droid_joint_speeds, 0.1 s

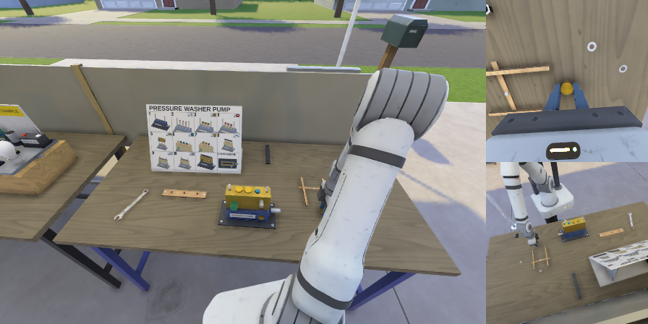R joints 39 30 124 0 26 66, 390 -269 26, 0 0 -100, -97 26 0, 24. Torso joints 465. Base. Camera 5 135 703, 73 -13 -67, -18 -98 0

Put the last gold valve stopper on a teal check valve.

[-0.04, -0.27, 0.04, 0.00, 0.22, 0.04, 1.00, 0.001, 0.000, 0.000, 0.00]
